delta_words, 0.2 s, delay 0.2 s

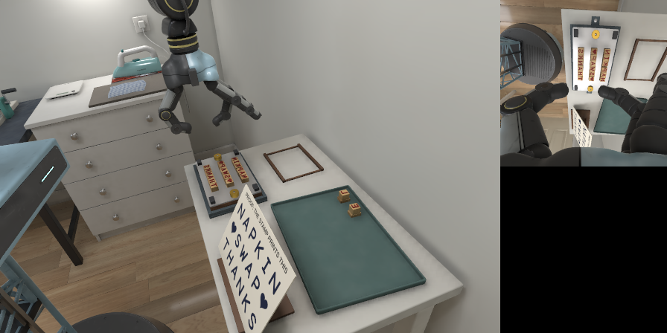R -150 320 648, 0 100 0, 95 0 30, 49, tips 0 -37 159, 30 124 157, 0 35 161, -30 125 157. Base. Camera 502, -7 57 82, 99 12 0

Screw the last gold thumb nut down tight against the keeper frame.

done
